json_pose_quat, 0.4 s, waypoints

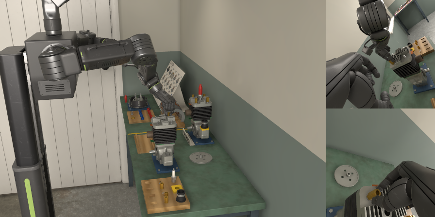R 512 31 231, 3 -2 -100, 78 -62 3, 0, tips 11 30 105, 13 48 105, 6 38 53, -8 36 47, -18 35 43. L 446 228 314, 12 -29 -95, -35 88 -31, 18, tips 14 -18 90, 14 -60 91, 5 -36 62, -8 -34 55, -18 -32 50. Base. Camera 231 -1392 776, 17 93 -34, 98 -18 -2
{"right": {"position": [0.512, 0.031, 0.231], "rotation": [0.014, 0.901, 0.433, 0.008], "gripper": 0.000, "thumb": [0.011, 0.030, 0.105], "index": [0.013, 0.048, 0.105], "middle": [0.006, 0.038, 0.053], "ring": [-0.008, 0.036, 0.047], "little": [-0.018, 0.035, 0.043]}, "left": {"position": [0.446, 0.228, 0.314], "rotation": [0.032, -0.186, 0.970, -0.153], "gripper": 0.018, "thumb": [0.014, -0.018, 0.090], "index": [0.014, -0.060, 0.091], "middle": [0.005, -0.036, 0.062], "ring": [-0.008, -0.034, 0.055], "little": [-0.018, -0.032, 0.050]}, "base": [0.000, 0.000, 0.000]}

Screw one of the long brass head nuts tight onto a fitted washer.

{"right": {"position": [0.514, 0.033, 0.232], "rotation": [0.016, 0.936, 0.352, 0.007], "thumb": [0.023, 0.056, 0.093], "index": [0.017, 0.028, 0.095], "ring": [-0.009, 0.036, 0.047]}, "left": {"position": [0.447, 0.228, 0.313], "rotation": [0.031, -0.186, 0.970, -0.153], "middle": [0.005, -0.037, 0.062], "little": [-0.017, -0.033, 0.050]}}
